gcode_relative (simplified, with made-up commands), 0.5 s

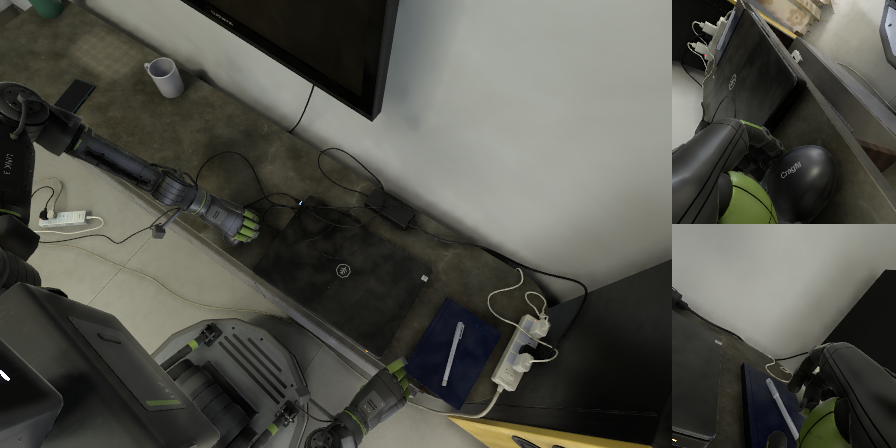R 372 -289 90, 56 -6 -82, 82 -10 57, 24, tips 17 20 106, 16 74 108, 6 43 75, -10 40 66, -22 39 60. L 388 225 25, 33 5 -94, -13 99 0, 58, tips 15 -12 125, 21 -85 125, 4 -85 125, -12 -79 122, -28 -81 109. Camera 257 -230 1029, 28 25 -93, 67 -74 0

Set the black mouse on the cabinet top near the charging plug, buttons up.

T1 G91 G1 X-0.4 Y0.1 Z0.3 A0.0 B0.0 C0.0 S24.8
T2 G91 G1 X-0.6 Y-0.6 Z-4.0 A0.0 B0.0 C0.0 S42.7
